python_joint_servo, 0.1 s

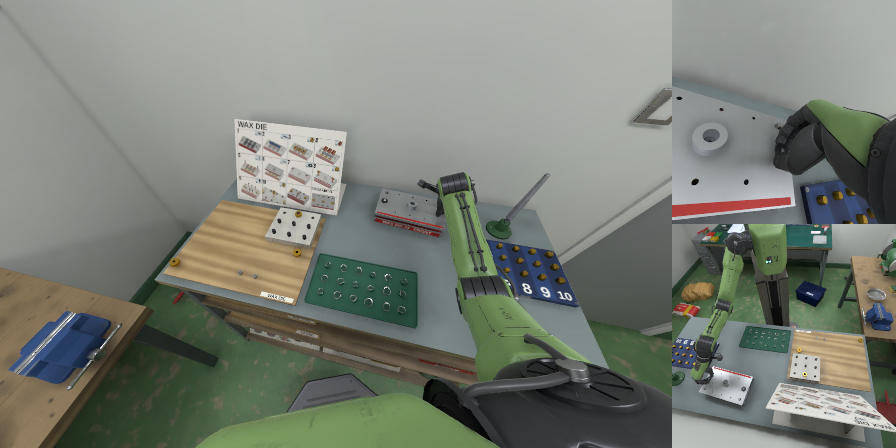R joints 31 29 73 -77 41, 606 -462 67, 2 -2 -100, 64 -77 3, 16, tips 15 32 124, 24 63 125, 7 63 125, -10 43 56. Torso joints 748. Base. Camera 125 -12 648, 63 -10 -77, -15 -99 0
arm.servo_j([0.549, 0.505, 1.282, -1.349, 0.720])
arm.gripper.move(0.016)
arm.move_thumb(0.015, 0.032, 0.124)
arm.move_index(0.024, 0.063, 0.125)
arm.move_middle(0.007, 0.063, 0.125)
arm.move_ring(-0.010, 0.043, 0.056)
torso.move(0.748)
base.move(0.000, 0.000, 0.000)

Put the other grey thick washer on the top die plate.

arm.servo_j([0.549, 0.505, 1.276, -1.344, 0.720])
arm.gripper.move(0.001)
arm.move_thumb(0.015, 0.034, 0.124)
arm.move_index(0.024, 0.061, 0.125)
arm.move_middle(0.007, 0.062, 0.125)
